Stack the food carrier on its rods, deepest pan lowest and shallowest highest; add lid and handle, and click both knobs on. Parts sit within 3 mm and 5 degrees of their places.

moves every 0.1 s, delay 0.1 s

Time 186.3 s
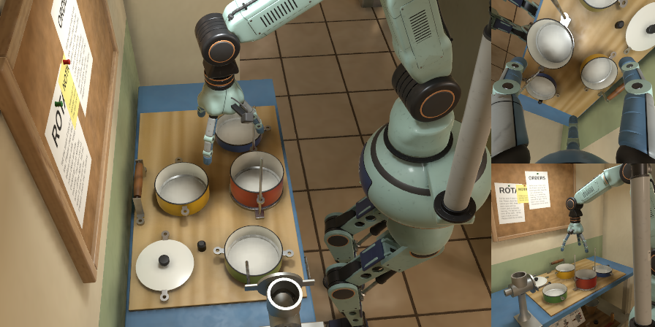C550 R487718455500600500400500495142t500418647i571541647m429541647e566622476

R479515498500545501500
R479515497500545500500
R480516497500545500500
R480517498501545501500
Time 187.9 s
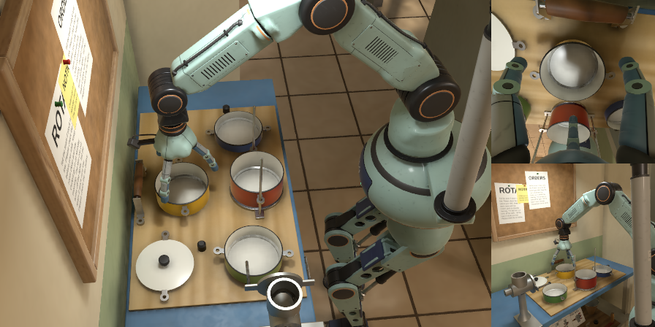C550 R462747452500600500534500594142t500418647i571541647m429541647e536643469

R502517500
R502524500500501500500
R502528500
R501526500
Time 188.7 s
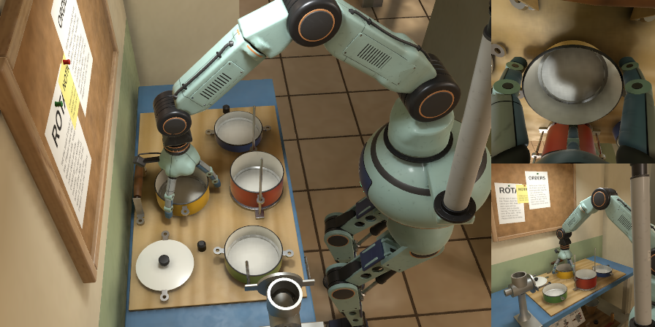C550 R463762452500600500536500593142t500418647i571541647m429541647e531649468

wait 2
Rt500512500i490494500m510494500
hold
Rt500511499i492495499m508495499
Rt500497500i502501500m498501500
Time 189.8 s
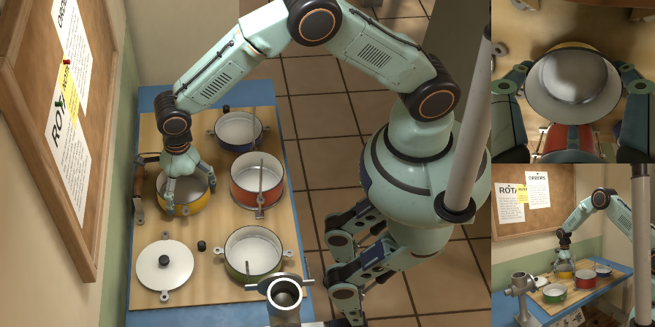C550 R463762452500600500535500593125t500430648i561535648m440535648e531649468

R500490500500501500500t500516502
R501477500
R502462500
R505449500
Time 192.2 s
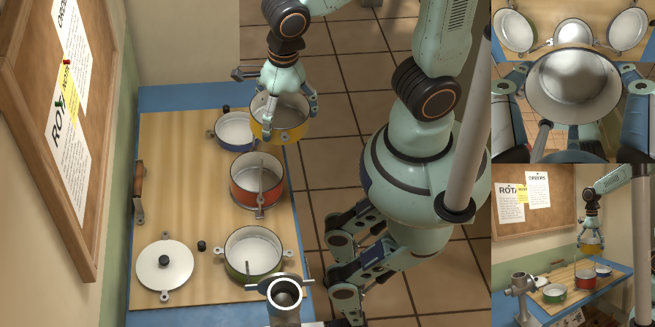C550 R519706458500600499542500591125t500430648i561536648m440536648e597614484

R478517498
R473524496
R480525497500501500500
R490521499
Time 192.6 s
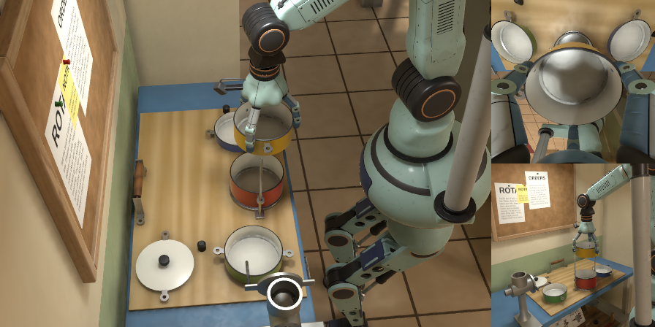C550 R510715457501600499542500591125t500430648i561536648m440536648e586615481

R498516500500500501500
R500514500
R500518500
R501526500
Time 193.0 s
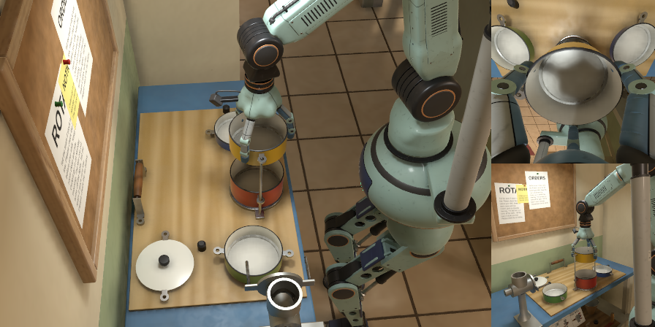C550 R508722457500600499543500590125t500430648i561536648m440536648e581617479

R500536500
R501543500
R501537500
R500527500
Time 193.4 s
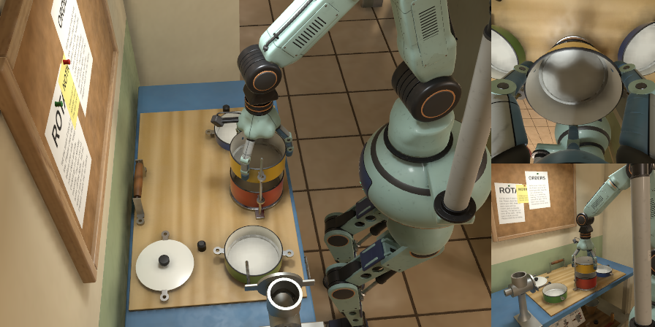C550 R508739457501600500543500590125t500430648i561536648m440536648e572619477

R501516500
R501511500
hold
hold
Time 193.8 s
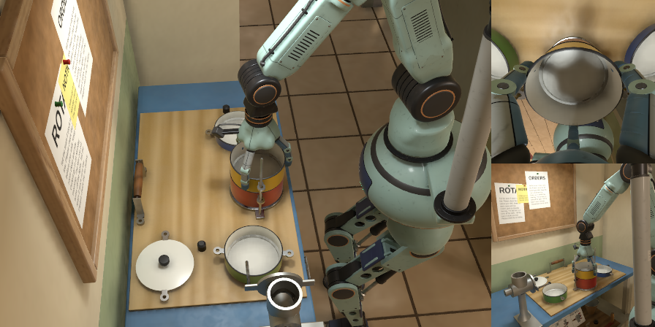C550 R508746457500600500543500590125t500430648i561536647m440536648e567621475

hold
Rt500508501i487494502m512494502
R500500500t500500501i500500501m500500501
R500493500t500498500i502501500m498501500
R500483500t500496500i503502500m497502500
R500466500t500490499i506503500m493504500
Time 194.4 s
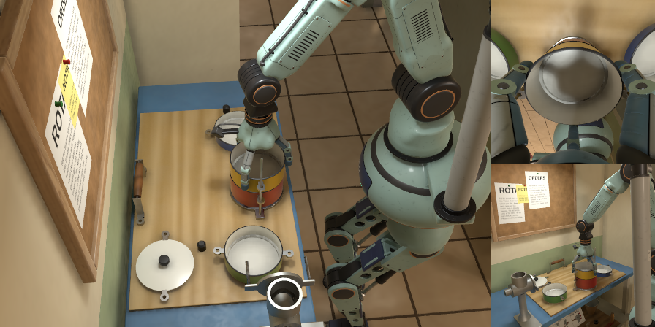C550 R508745457500600500543500590129t500428648i563537647m438537648e567621475

R500452500i507503499m493504499
R500445500m495502499
R500447500m498501499
R499458500i501501500m498500499
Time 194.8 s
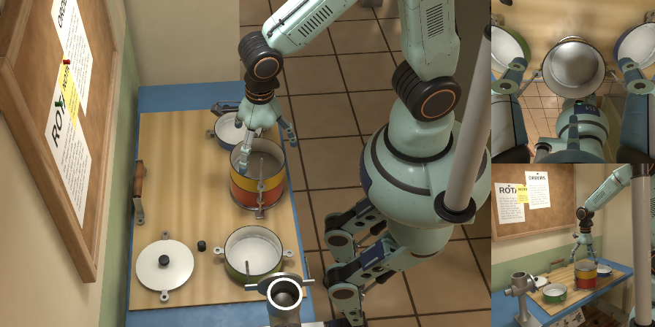C550 R508726457500600499543501590142t500418647i570540647m431541647e579617479

R497474499500498499500
R489490497500492499500m499500500
R480502494500485500500
R471511491500475500500
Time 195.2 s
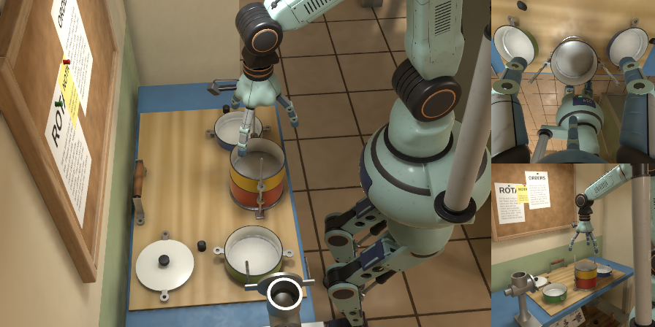C550 R507713456500600499538501593142t500418647i571541647m429541646e583616480

R468516489500466500500
R469518488500460500500
R470517487499457501500
R473517487499455501500
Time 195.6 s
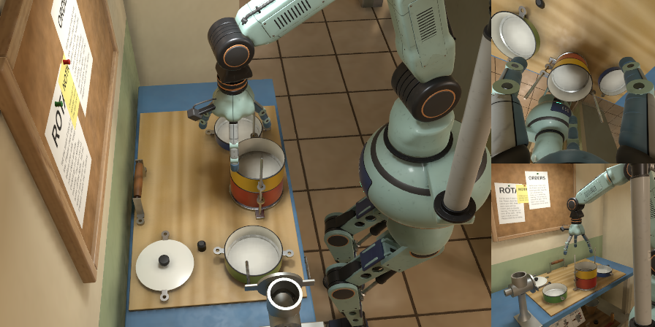C550 R494719452501600500491500600142t500418647i571541647m429541647e569621475

R476517487500455501500
R477517487500454501500
R479517487499454500500
R481517486499453500500
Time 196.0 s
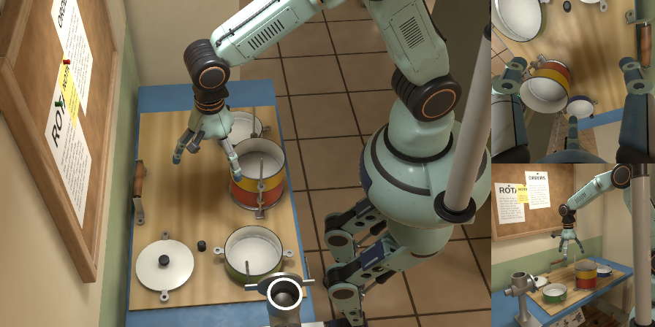C550 R482726446500600500430500571142t500418647i571541647m429541647e557627471

R482517485499453500500
R485517484500453500500
R487517482500453501500
R490517481499453501500
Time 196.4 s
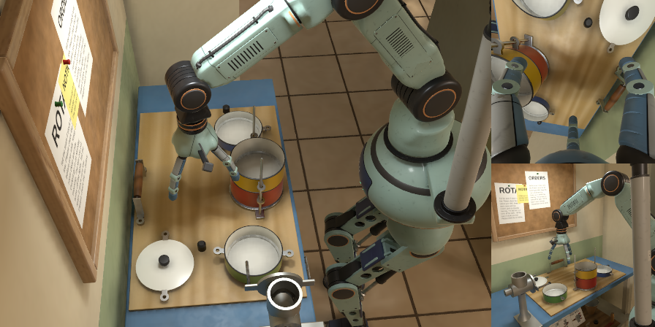C550 R474734439501600500400501507142t500418647i571541647m429541647e547634466

R494517480499453500500
R499516478499453500500
R504515478500454500500
R510513478500454500500
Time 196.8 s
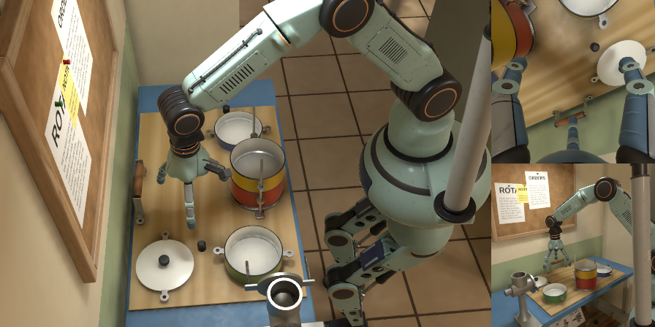C550 R472741430500600500421500439142t500418647i571541647m429541647e542639461

R514511478499453500500
R519509480499454500500
R522507481500454500500
R525505483500455500500
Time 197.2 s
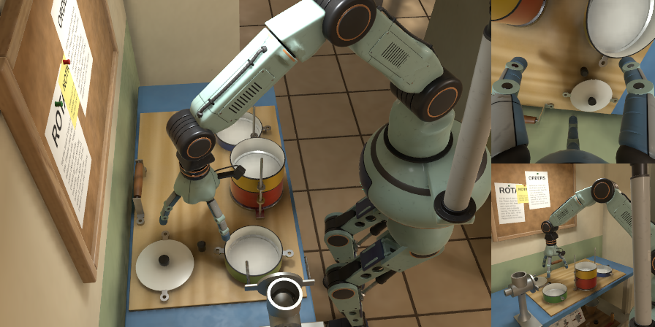C550 R478746420500600500480500402142t500418647i571541647m429541647e543640456

R528503483499455500500
R532502484500455500500
R534502485500458500500
R534502486500463499500
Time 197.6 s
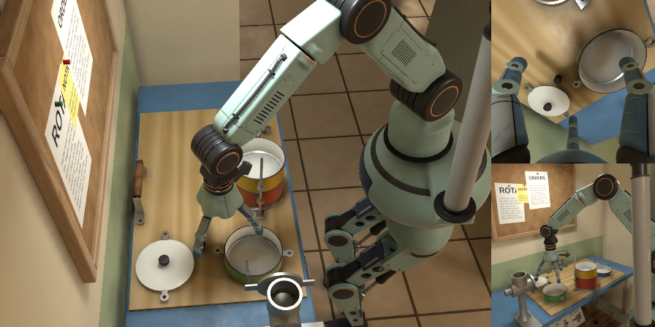C550 R490748413500600500547500412142t500418647i571541647m429541647e549636454

R533502488500469499500
R525503491500478500500
R516504495500487500500
R507503498500495499500
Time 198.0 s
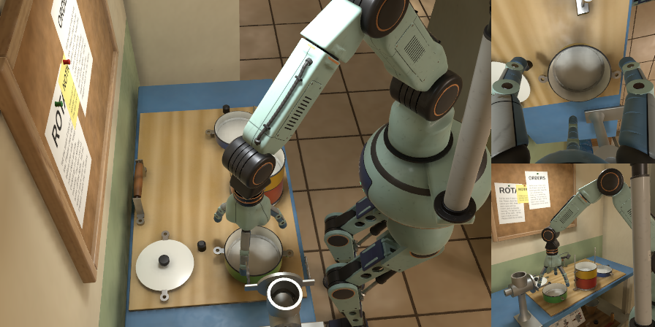C550 R504749408499600500582501443142t500418647i571541647m429541647e555633452

hold
hold
hold
R500507499
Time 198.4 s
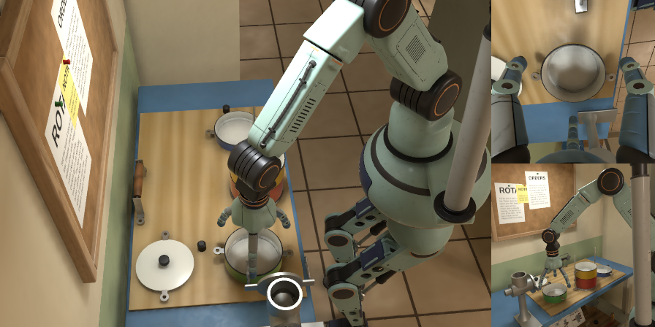C550 R505750407500600500585500447142t500418647i571541647m429541647e555633452

R500515498
R500524498
R500530499
R500525499
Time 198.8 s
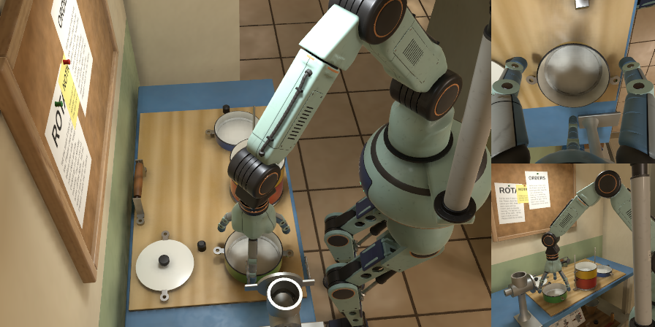C550 R506756407500600501585500447142t500418647i571541647m429541647e552635450

R500518500
R501509500
R500503500
hold
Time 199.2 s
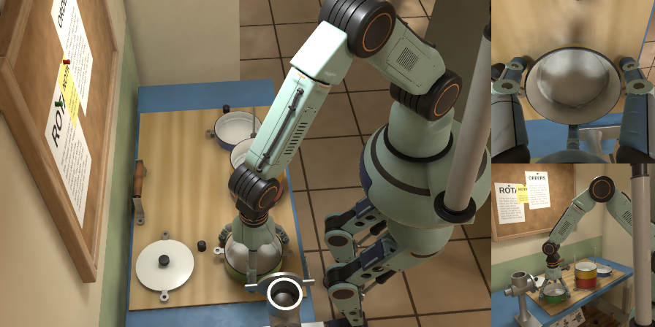C550 R506765406500600500585500447142t500418647i571541647m429541647e549639447

R500500500500501500500
hold
hold
Rt500506500i495497500m505497500
Rt500512500i489494500m510494500
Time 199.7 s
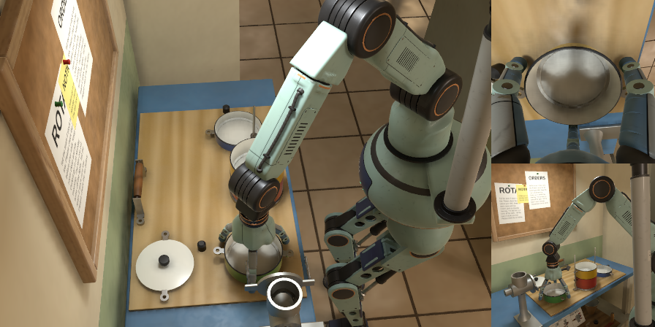C550 R506765406500600500584500446142t500418647i571541647m429541647e549639447

Rt500512500m510495500
Rt500509499i492495499m509495499
Rt500500501i498498501m502499501
Rt500505503i488493504m511493504
Rt500513504i478488504m521488504
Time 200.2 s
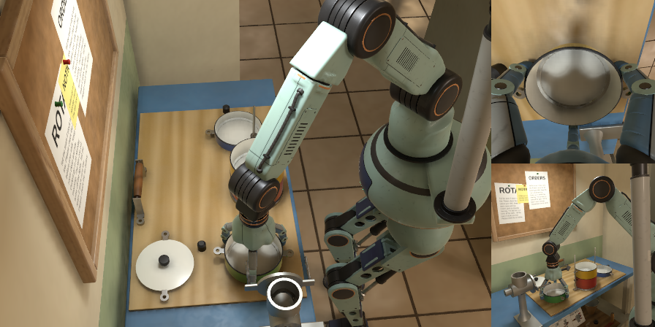C550 R506765406500600500584500446127t500428646i562536646m438536646e549639447

Rt500515503i477487503m523487503
R500499500t500515502
R500494500
R499488501
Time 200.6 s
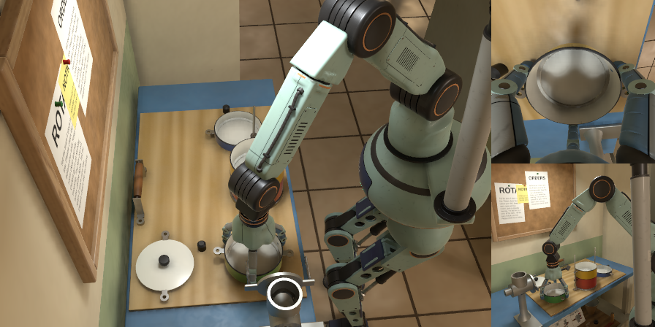C550 R506764406500600500584500446125t500429648i561535648m439535648e549639447

R493483503m522487502
R487481505500501500500
R480479509500505500500
R476476513500511500500
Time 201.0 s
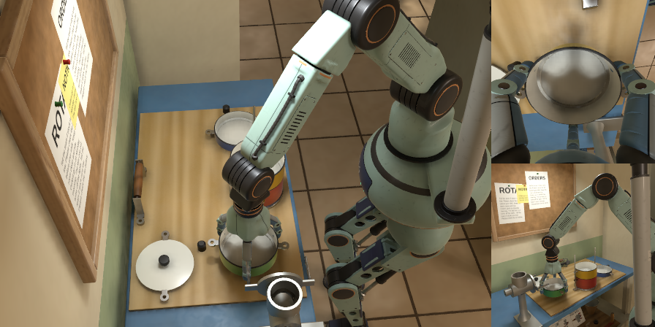C550 R502757408500600500583500445125t500430648i561535648m439535648e551637449

R472470519500518500500
R471466524500524500500
R475464528500528501500
R481464530500531501500
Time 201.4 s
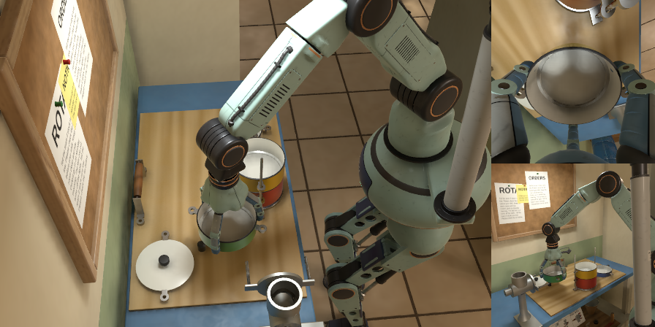C550 R490743417500600500563500422125t500429648i561535648m439535648e550634456

R487464532501533500500
R493465532501532500500
R499466533500532500500
R504466535500532500500
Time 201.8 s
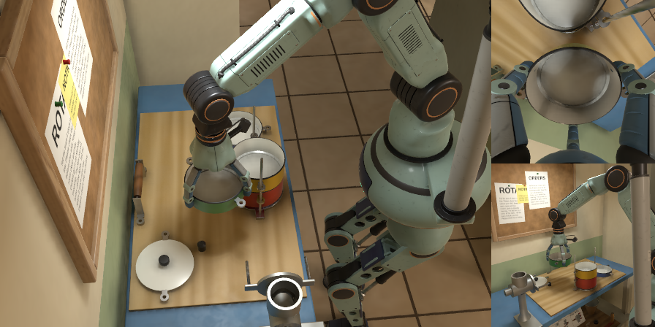C550 R485728431500600500518500402125t500429648i561535648m439535648e555629464

R510466536501531500500
R516467536501529500500
R520471535500524499500
R522475532500519499500
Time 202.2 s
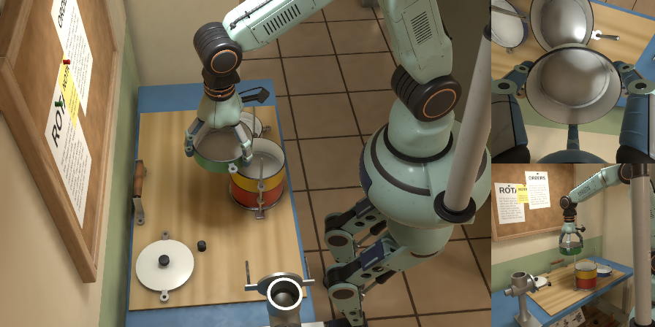C550 R490713447500600500473500404125t500429648i561535648m439535648e565622473

R518486523501512500500
R512494514501507500500
R505499506
hold
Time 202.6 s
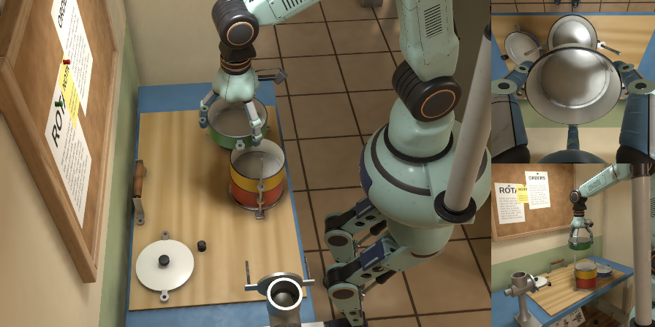C550 R497708456500600500457500410125t500429648i561535648m439535648e576618478

R500500500
hold
R501500500
R507503500
R514506501
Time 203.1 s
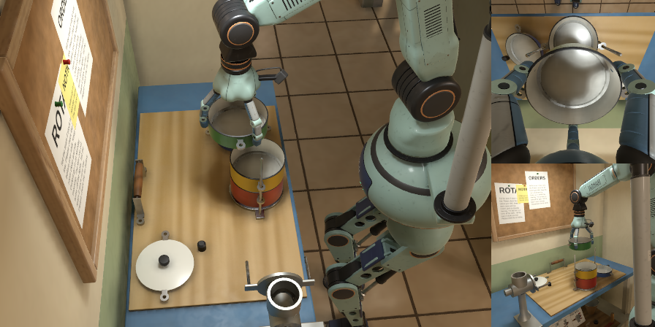C550 R497708456500600500457500410125t500429648i561535648m439535648e576618478

R523512502500499500500
R527518502
R519519502
R508517501
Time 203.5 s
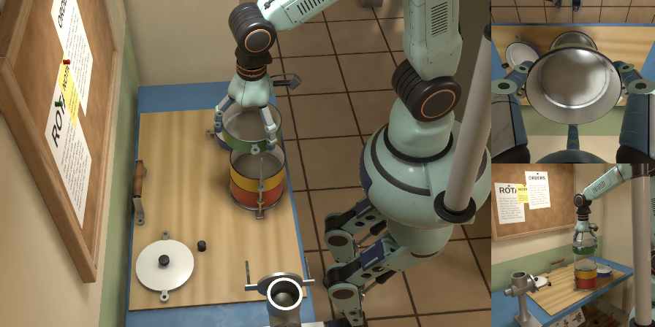C550 R506714457500600500458500409125t500429648i561535648m439535648e582616479

R501514500
R500514500
R500521500
R500528500
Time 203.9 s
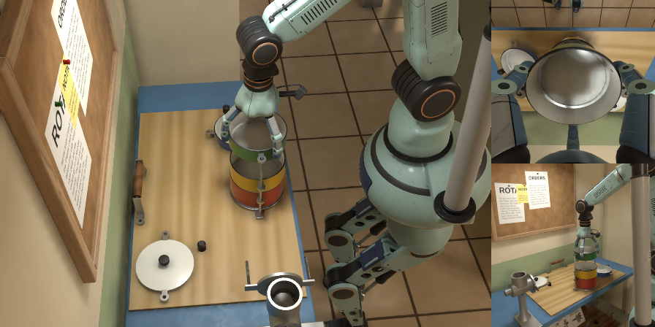C550 R508721457500600500458500409125t500429648i561535648m439535648e581617479

R500527500
R500523500
R500517500
R501511500
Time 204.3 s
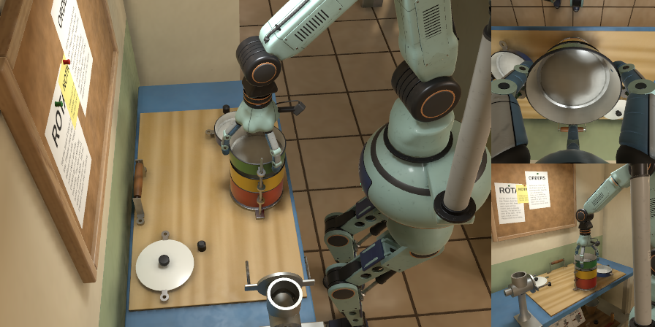C550 R508733457500600500458500409125t500429648i561535648m439535648e574618477

R500504500
R500501500
hold
hold
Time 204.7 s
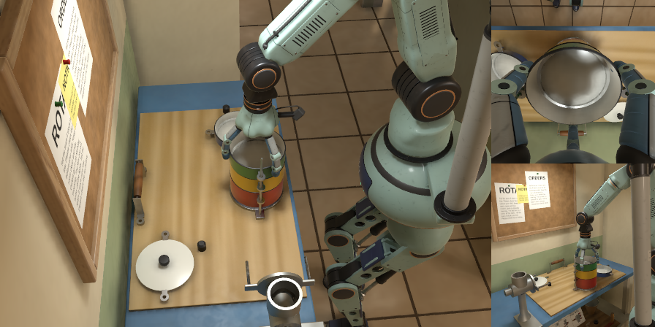C550 R508735457500600500458500409125t500430648i561535648m439535648e573619477

Rt500507501i489493502m511493502
R500499500t500501500i500500501m500500501
R500492500t500498500i502501500m498501500
R500483500t500496500i503502500m497502500
R500468500t500490500i506504500m494504500
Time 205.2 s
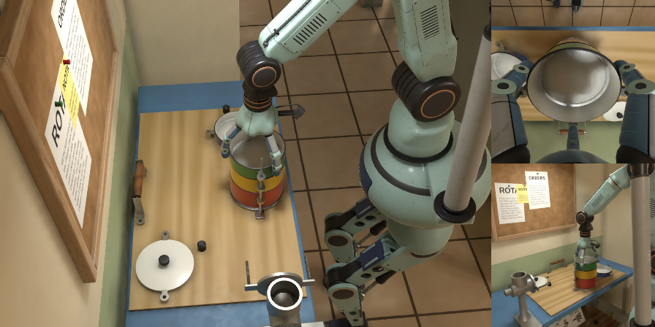C550 R508733457500600500458500409129t500428648i563537648m437536648e574619477

R500457500t500491499i507504499m493504499
R500457500
R499466501
R495479506500502499500
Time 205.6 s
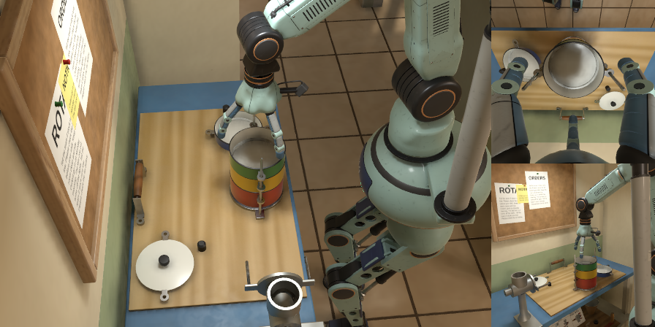C550 R508716457500600500458500409142t500418647i570541647m430540647e582616480

R492491513500506499500i501500500
R486502523500514500500m499501500
R482509533500522500500
R481514537500529500500
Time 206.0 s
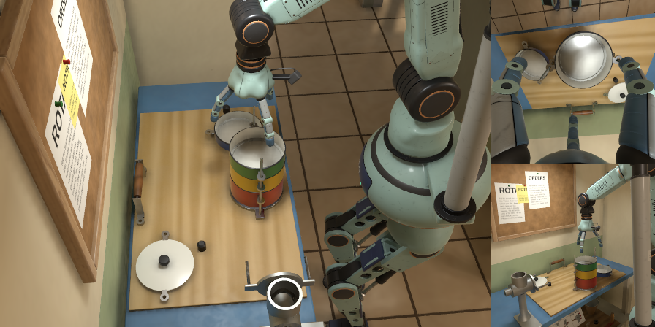C550 R503713465500600500445500417142t500418647i571541647m429541647e582616480

R481517538501533500500
R483519537501535500500
R486520535501537501500
R488522534501537501500
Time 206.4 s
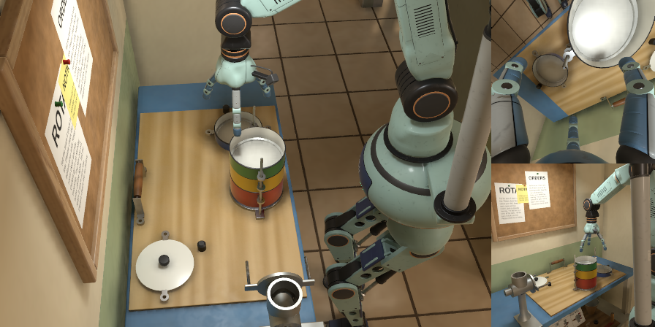C550 R495721481501600499411500455142t500418647i571541647m429541647e573619482

R491524533501537500500
R494527532501536500500
R498530531501534501500
R504534526501529501500
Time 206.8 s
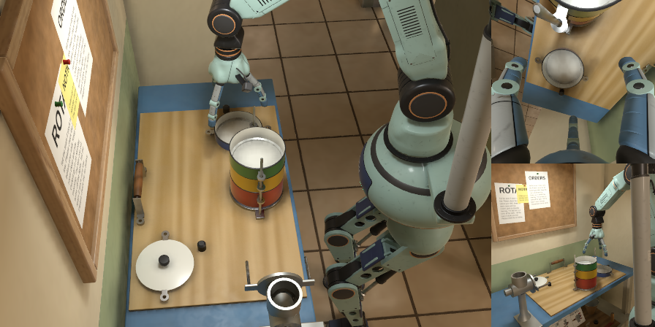C550 R491732496500600499400501510142t500418647i571541647m429541647e564622485

R509535519501523500500
R509531511500516500500
R507524504500508501500
R505520501
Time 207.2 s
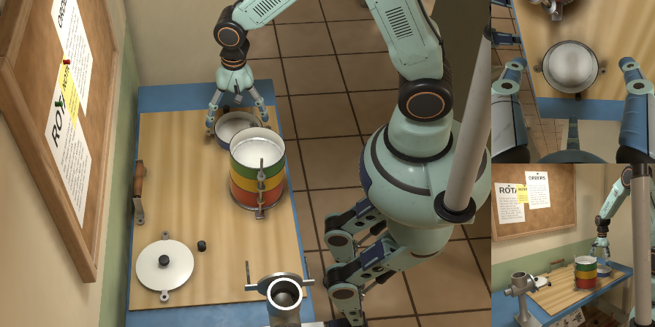C550 R495747503500600499408500540142t500418647i571541647m429541647e558626489

R503516500
R501510500
R500503500
hold
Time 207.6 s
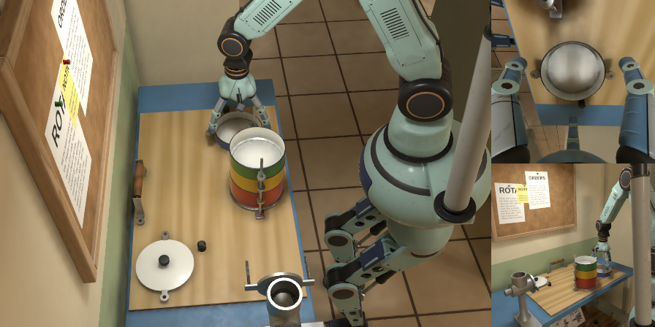C550 R496753503500600500409500541142t500418647i571541647m429541647e555628490

hold
R501507500
R501515500500501500500
R501523501
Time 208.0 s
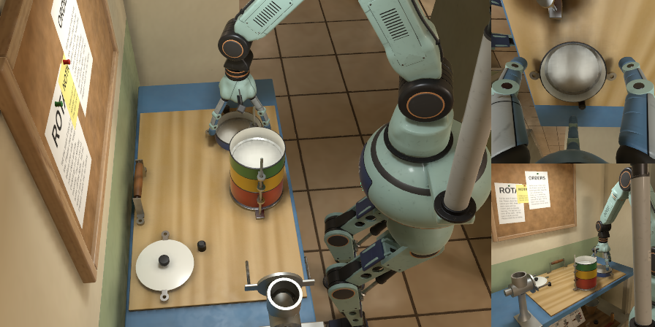C550 R496754503500600500409500541142t500418647i571541647m429541647e554628490

R501529500
R501525500
R500518500
R500509500
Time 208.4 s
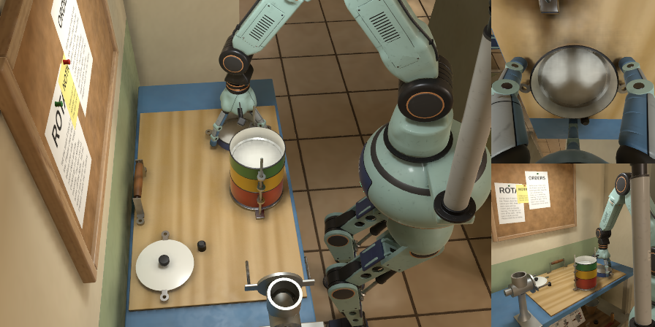C550 R496765504500600500409500541142t500418647i571541647m429541647e547633491

hold
R500500500
hold
Rt500506500i495497500m505497500
Rt500512500i490494500m510494500
Rt500512500i490495500
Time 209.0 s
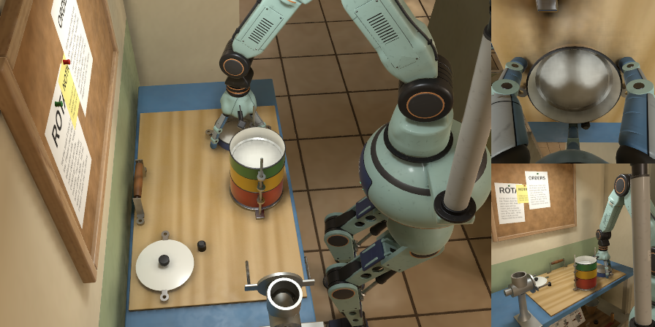C550 R496767504500600500409500541142t500419647i570540647m430541647e546634492

Rt500509500i492495499m508495499
Rt500497501i499500501m500500501
Rt500503502i490494503m510495503
Rt500511503i481489504m519489504
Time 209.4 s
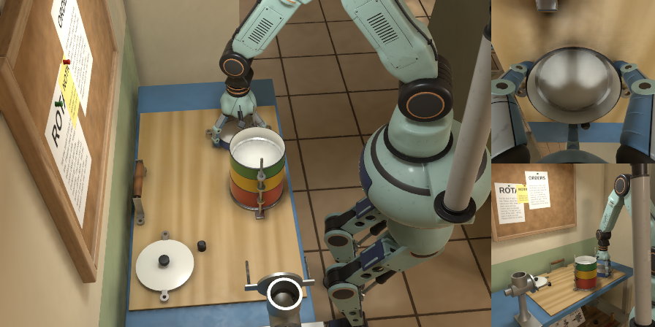C550 R496767504500600500409500541128t500429647i562536646m437536646e546634492

Rt500516502i478487503m522487503
R500499500
R500492500
R498484500
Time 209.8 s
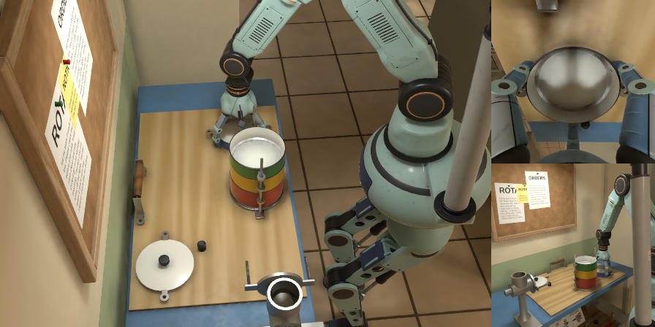C550 R496766504500600500409500541125t500430648i561535648m439535648e546634492

R494476497500498499500i478488503
R487470493500494499500
R476468487500487500500
R466467482500481500500
